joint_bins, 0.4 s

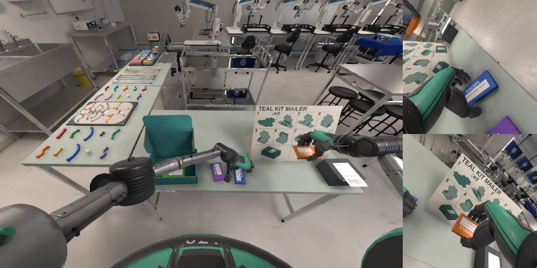R joints -18 45 24 117 47 -64 5, 419 -423 981, 9 -1 -100, 100 -1 9, 50, tips 14 14 124, 21 78 126, 4 78 125, -13 78 122, -28 74 109. L joints 51 -5 -85 51 72 -36 -49, 433 -193 794, 21 -2 -98, 6 100 0, 75, tips 15 -4 124, 20 -95 125, 4 -92 125, -12 -93 122, -28 -96 107. Torso joints 367. Base. Head 0 45. Camera 92 0 1425, 69 0 -73, 0 -100 0

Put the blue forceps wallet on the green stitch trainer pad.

128 128 128 128 128 128 128 93 128 128 128 128 128 128 128 128 128 128 128 128 128 128 128 128 128 128 128 128 128 128 155 128 124 128 128 133 128 128 133 128 128 132 128 128 133 129 128 128 128 128 128 128
